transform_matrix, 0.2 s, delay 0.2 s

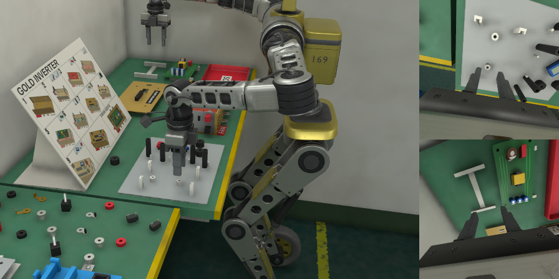R 536 -367 138, 0 0 -100, -99 10 0, 50. L 294 424 55, 0 0 -100, -6 -100 0, 35. Base. Camera 104 1457 710, 10 -87 -48, -99 -13 3
right matrix: -0.101 -0.995 0.003 0.536 -0.995 0.101 0.002 -0.367 -0.003 -0.002 -1.000 0.138; gripper: 0.050
left matrix: 0.998 -0.056 -0.001 0.294 -0.056 -0.998 -0.004 0.424 -0.001 0.004 -1.000 0.055; gripper: 0.035
base: 0.000 0.000 0.000

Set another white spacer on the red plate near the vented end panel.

right matrix: -0.101 -0.995 0.002 0.536 -0.995 0.101 0.002 -0.367 -0.002 -0.002 -1.000 0.138
left matrix: 0.999 -0.047 -0.001 0.295 -0.047 -0.999 -0.004 0.428 -0.001 0.004 -1.000 0.038
